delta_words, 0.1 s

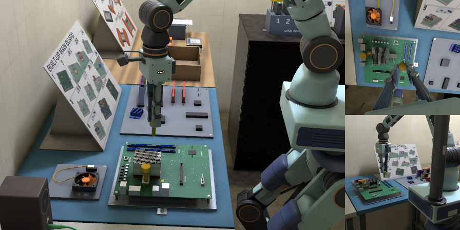R -31 588 1061, 0 100 0, -34 0 94, 22. Base. Camera 727, 2 48 88, 100 -3 0

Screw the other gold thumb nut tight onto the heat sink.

R left 10 down 12 near 30 ccw 3 close 3
